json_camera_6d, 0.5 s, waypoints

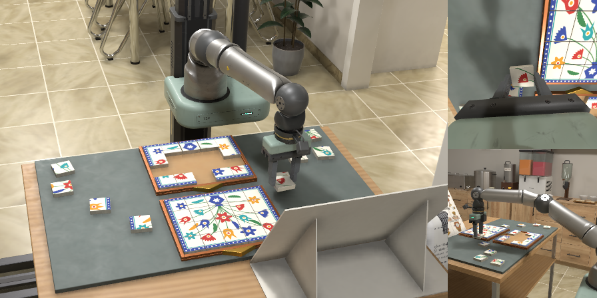R 147 73 1765, -5 84 53, -92 17 -35, 48. Base. Camera 1069, 5 -84 -54
{"arm": {"position": [0.147, 0.073, 1.765], "rotation": [0.386, 0.509, -0.769, -0.921, 0.166, -0.352], "gripper": 0.048}, "base": [0.000, 0.000, 0.000]}

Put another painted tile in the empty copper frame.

{"arm": {"position": [0.004, 0.002, 1.869], "rotation": [0.317, 0.522, -0.792, -0.948, 0.139, -0.288], "gripper": 0.038}, "base": [0.000, 0.000, 0.000]}
